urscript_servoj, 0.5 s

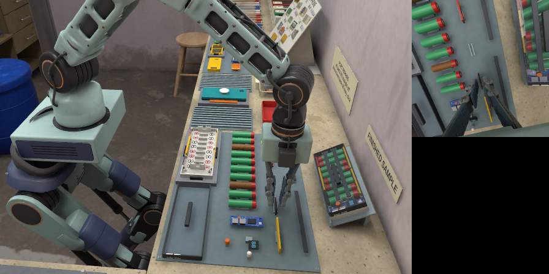R joints 27 41 8 87 -6 53 -107, 548 -203 842, -1 1 -100, 100 -1 -1, 14. Torso joints 282. Camera 439 -811 1421, -7 82 -57, 100 8 -1
servoj([0.4722, 0.7135, 0.1387, 1.5163, -0.1026, 0.9278, -1.8623])
rq_move(229)
set_torso([0.282])

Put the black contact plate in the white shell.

servoj([0.4716, 0.7224, 0.1377, 1.5222, -0.1045, 0.9119, -1.8608])
